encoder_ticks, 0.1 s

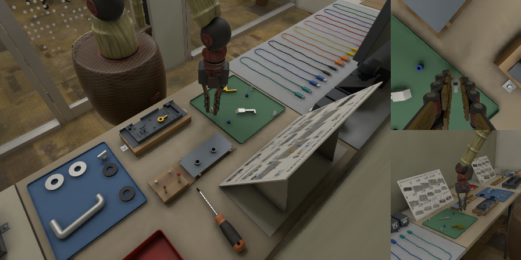R joints 2 8 35 104 1 33 55, 513 -11 881, 0 0 -100, -84 -54 0, 13. Torso joints 193. Base. Camera 826 -517 1479, -39 50 -77, 80 60 -1
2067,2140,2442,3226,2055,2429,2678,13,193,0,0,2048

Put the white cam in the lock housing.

2101,2115,2442,3249,2053,2434,2470,7,193,0,0,2048
